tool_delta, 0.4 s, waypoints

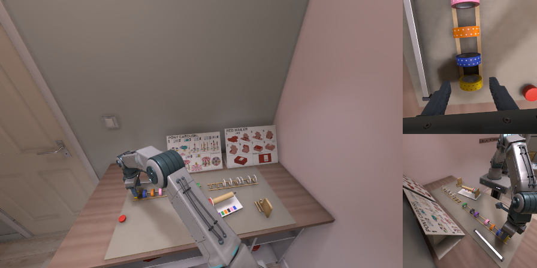R -368 662 509, 0 100 0, 16 0 -99, 60. Base. Camera 739, 0 50 87, 100 0 0

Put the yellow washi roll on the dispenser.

R492500541500500500500 B500500500
